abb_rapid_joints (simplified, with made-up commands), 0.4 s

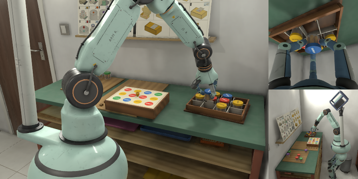R joints 39 27 105 38 23 -105, 469 -333 102, 41 -11 -91, 77 58 27, 40, tips 0 -28 146, 24 13 146, -25 13 146. Torso joints 280. Base. Camera -568 -490 535, 82 44 -37, 46 -89 -5
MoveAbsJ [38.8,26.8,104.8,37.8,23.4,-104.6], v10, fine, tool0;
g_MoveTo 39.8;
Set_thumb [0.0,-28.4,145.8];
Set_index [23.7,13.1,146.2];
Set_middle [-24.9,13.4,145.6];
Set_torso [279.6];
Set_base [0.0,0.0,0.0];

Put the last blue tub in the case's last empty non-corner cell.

MoveAbsJ [38.8,27.5,105.2,39.3,22.6,-106.1], v20, fine, tool0;
g_MoveTo 25.2;
Set_thumb [0.0,-14.4,140.2];
Set_index [6.5,2.4,138.3];
Set_middle [-10.0,4.4,139.6];
